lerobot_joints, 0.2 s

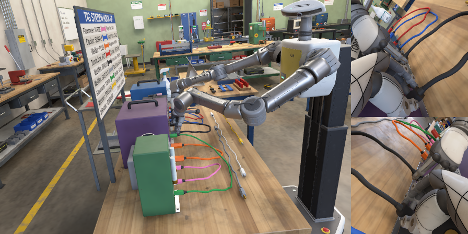R joints 63 34 -55 72 89 -58 -54, 760 -88 73, 22 -1 -98, 2 100 0, 18, tips 16 32 134, 27 66 136, 10 68 135, -11 47 60. L joints 59 26 -46 73 74 -63 -49, 759 34 76, 26 1 -97, -4 100 0, 17, tips 16 -33 134, 29 -66 135, 9 -65 134, -12 -46 60. Torso joints 800. Base. Camera 780 1316 650, -1 -93 -36, -99 5 -9
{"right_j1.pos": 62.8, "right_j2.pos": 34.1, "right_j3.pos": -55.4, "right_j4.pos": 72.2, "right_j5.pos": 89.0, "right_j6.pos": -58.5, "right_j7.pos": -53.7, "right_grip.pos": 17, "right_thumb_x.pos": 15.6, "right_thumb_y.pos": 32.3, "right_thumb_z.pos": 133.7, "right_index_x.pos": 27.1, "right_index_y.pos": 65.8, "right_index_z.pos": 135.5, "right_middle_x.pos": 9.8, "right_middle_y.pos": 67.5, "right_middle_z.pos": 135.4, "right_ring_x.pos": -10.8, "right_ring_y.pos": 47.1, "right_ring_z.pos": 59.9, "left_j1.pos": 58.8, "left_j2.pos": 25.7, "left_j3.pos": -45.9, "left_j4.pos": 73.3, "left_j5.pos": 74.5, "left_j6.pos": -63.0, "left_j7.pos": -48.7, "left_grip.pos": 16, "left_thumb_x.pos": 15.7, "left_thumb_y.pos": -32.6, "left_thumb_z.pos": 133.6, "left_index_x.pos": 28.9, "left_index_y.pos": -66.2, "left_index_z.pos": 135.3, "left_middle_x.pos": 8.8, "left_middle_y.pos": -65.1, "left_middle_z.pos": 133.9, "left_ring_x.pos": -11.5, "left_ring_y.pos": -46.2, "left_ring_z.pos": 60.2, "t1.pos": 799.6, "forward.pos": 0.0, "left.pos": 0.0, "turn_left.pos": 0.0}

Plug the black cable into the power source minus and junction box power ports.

{"right_j1.pos": 63.4, "right_j2.pos": 33.2, "right_j3.pos": -55.2, "right_j4.pos": 70.3, "right_j5.pos": 89.4, "right_j6.pos": -58.5, "right_j7.pos": -55.2, "right_grip.pos": 3, "right_thumb_x.pos": 21.6, "right_thumb_y.pos": 79.4, "right_thumb_z.pos": 109.7, "right_index_x.pos": 21.6, "right_index_y.pos": 41.0, "right_index_z.pos": 124.5, "right_middle_x.pos": 5.7, "right_middle_y.pos": 44.3, "right_middle_z.pos": 123.3, "right_ring_x.pos": -10.8, "right_ring_y.pos": 47.2, "right_ring_z.pos": 59.8, "left_j1.pos": 59.5, "left_j2.pos": 25.0, "left_j3.pos": -45.8, "left_j4.pos": 71.0, "left_j5.pos": 75.1, "left_j6.pos": -62.8, "left_j7.pos": -50.3, "left_grip.pos": 2, "left_thumb_x.pos": 21.7, "left_thumb_y.pos": -78.6, "left_thumb_z.pos": 109.6, "left_index_x.pos": 22.0, "left_index_y.pos": -42.9, "left_index_z.pos": 125.1, "left_middle_x.pos": 5.7, "left_middle_y.pos": -45.1, "left_middle_z.pos": 123.8, "left_ring_x.pos": -11.1, "left_ring_y.pos": -46.5, "left_ring_z.pos": 60.3, "t1.pos": 799.5, "forward.pos": 0.1, "left.pos": 0.0, "turn_left.pos": 0.0}
